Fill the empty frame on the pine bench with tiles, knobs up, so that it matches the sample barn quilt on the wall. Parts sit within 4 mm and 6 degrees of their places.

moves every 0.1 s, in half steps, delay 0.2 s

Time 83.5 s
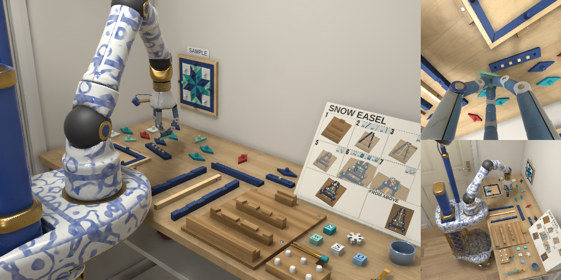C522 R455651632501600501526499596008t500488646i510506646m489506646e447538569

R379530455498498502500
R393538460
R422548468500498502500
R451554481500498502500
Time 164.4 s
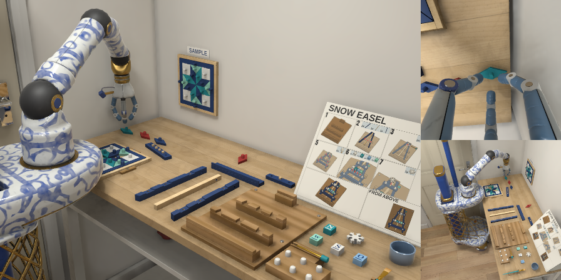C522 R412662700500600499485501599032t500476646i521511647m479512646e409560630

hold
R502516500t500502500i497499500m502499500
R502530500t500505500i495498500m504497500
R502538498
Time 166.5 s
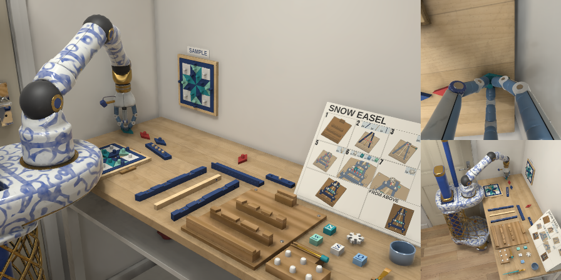C522 R413669700500600501485500599008t500488646i509505646m488506646e410562631

R503434454500476500500
R506444416500460500500
R510458388498446502500
R509472374498438502500
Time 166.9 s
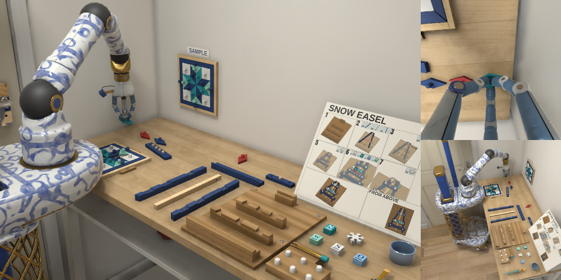C522 R414656691500600501470499595008t500488646i509505646m488507646e411549622

R509486368498434500500
R509496366498432500500e522446415
R509506366496432500500e522458419
R509514368496434500500
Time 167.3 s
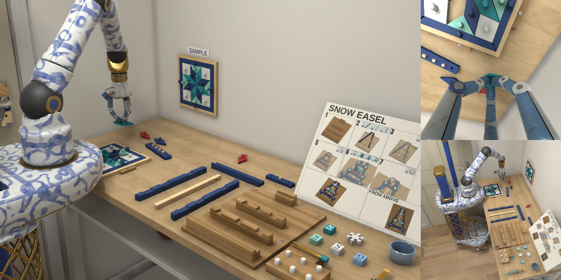C522 R416652665500600502430499572008t500488646i509505646m488507646e415535604

R509524376496438500500
R506536390496446502500
R505546422498460502500
R503550454498476502500
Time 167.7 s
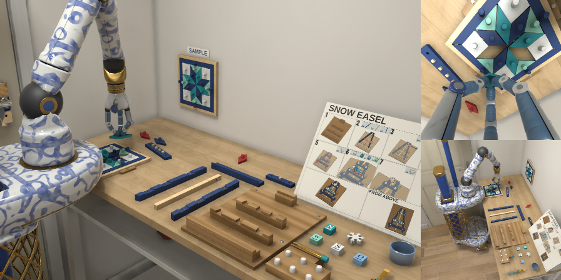C522 R418657639499600500406499535008t500488646i509505646m488507646e418529591

R500542478498490500500
R501530492
R500514498
R500504500
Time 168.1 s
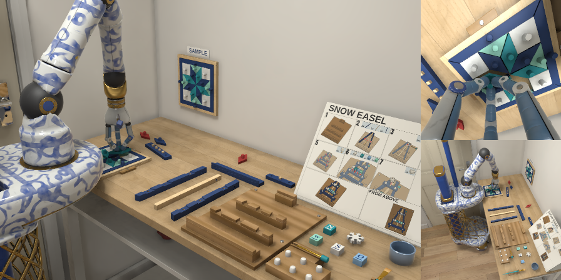C522 R418665633499600499403499525008t500488646i509505646m488507646e421531593

hold
hold
R500502500
R496504502
R496508502
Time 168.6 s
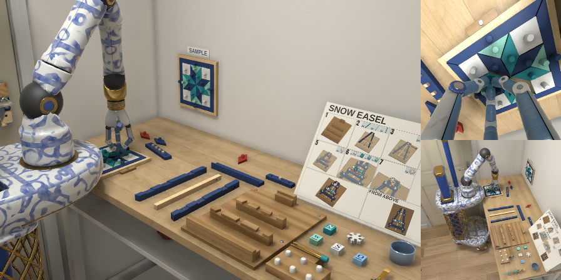C522 R418667633499600499403499525008t500488646i509505646m488507646e421532595

R498510500i492497496
R500510500
R500510500
R500510500
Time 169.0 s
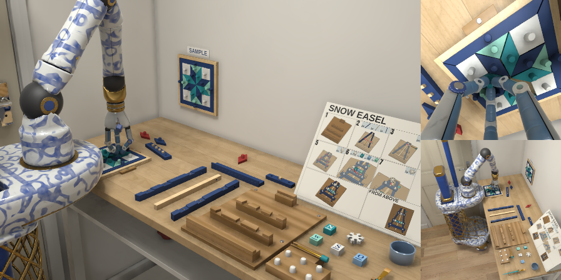C522 R418669633499600499403499525008t500488646i509505646m488507646e421533597

R500508500
hold
hold
Rt500503499i496498498m505498498
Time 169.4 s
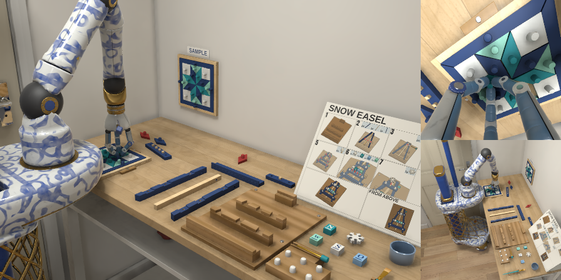C522 R418670633499600499403499525008t500488646i509505646m488507646e421534598

R500502500t500501500i499500500m501500500
Rt500499500i501500500m499500500
Rt500498500i501501500m498501500
Rt500498500i502501500m498501500
R500500500t500497500i503502500m497502500
R500488500t500490500i510506500m492505500
R502472500500502500500t500487500i512507500m491506500
R508458507500518500500t500493500i508505500m495503500
R513452515500536500500
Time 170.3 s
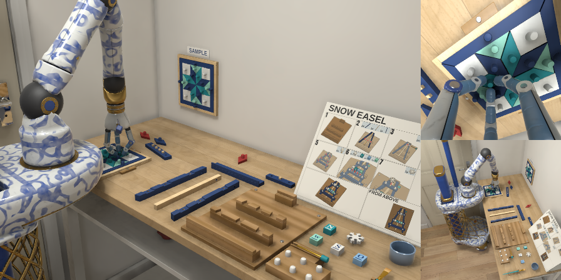C522 R418668633499600499403499525023t500480646i515509646m482510646e421534597

R518460523500552502500
R524472530500564502500
R526482532500568500500t500501500
R526486532500570500500
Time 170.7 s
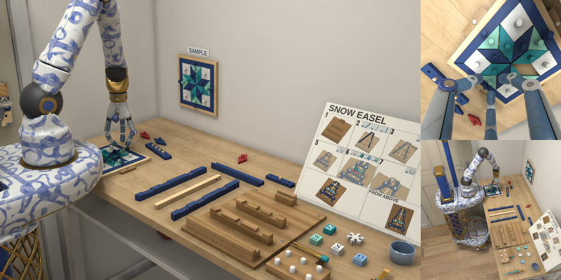C522 R421660637499600500414499551033t500475646i521512646m479512646e419530592

R524488530500570500500i500499500
R526490530500570500500
R526492532500570500500
R524494532500570500500
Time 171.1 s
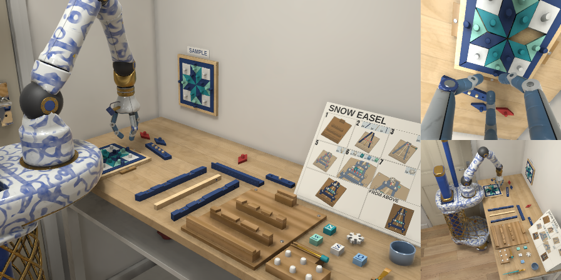C522 R426657643499600500450500587032t500476646i521512646m479512646e417530594

R524496530500568500500
R526498530500568498500
R526498530500570498500
R524498530500570500500
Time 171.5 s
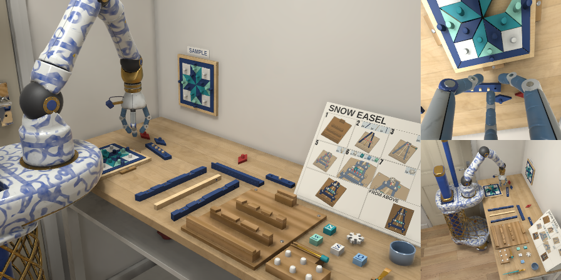C522 R431656650499600500499500600032t500476646i521512646m479512646e416532598

R524500530502570500500
R524500532502570500500
R524502530500570500500
R526504530500568500500
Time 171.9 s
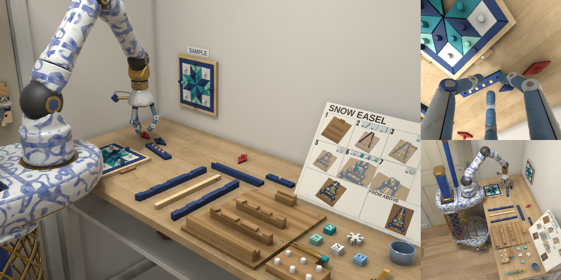C522 R437656658499600500554500584032t500476646i521512646m479512646e415535605

R526504530500568498500
R524504532500570498500
R524508532500570500500
R526510530502568500500
